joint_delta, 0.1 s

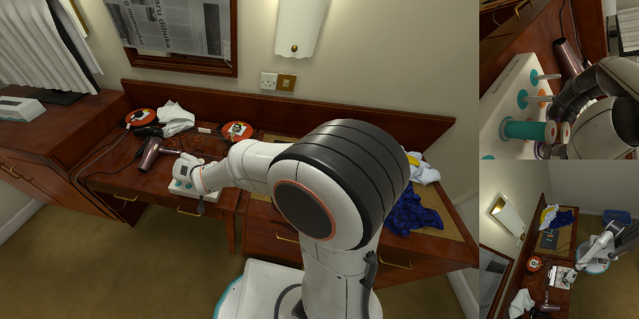R joints -53 16 126 16 -19 -55, 465 477 96, 64 2 -77, 3 100 5, 36, tips 21 38 177, 34 95 178, 9 95 178, -14 57 93, -30 55 83. Torso joints 434. Base. Head 13 48. Camera 18 176 747, 65 15 -74, 22 -98 0

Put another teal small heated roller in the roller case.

R498462506544533445501t500499500i500500500m500501500r500500500l500501501 B500500500
